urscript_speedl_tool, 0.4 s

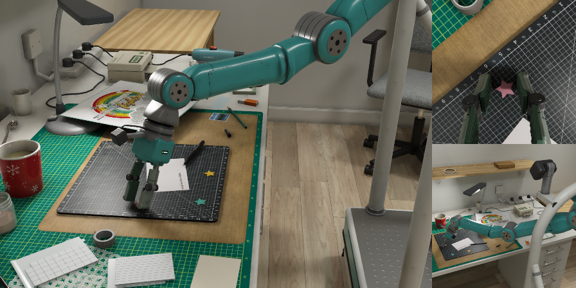R -161 576 910, -30 90 -33, -73 0 68, 33. Camera 1344, 0 45 90, 100 0 0

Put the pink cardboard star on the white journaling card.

speedl(in_tool([-0.004, 0.000, 0.006, 0.00, 0.00, 0.00]), a=5)
rq_move(195)
